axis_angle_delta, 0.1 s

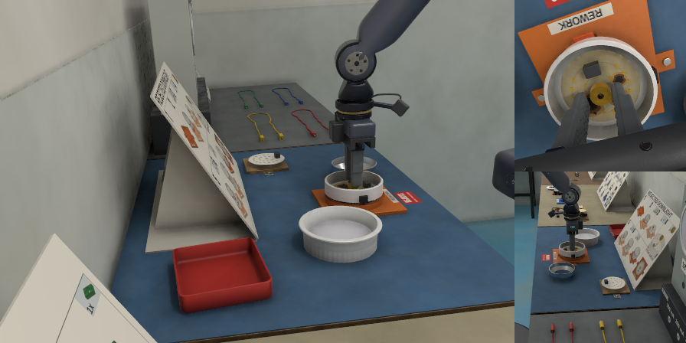R 407 -210 875, 0 0 -100, 33 94 0, 27. Base. Camera 961 537 1225, -40 -85 -34, -90 44 -5

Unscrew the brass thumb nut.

position: 0.1 0.0 0.0; rotation: 0.01 0.07 1.00 0.5; gripper: 1.9
base: 0.0 0.0 0.0
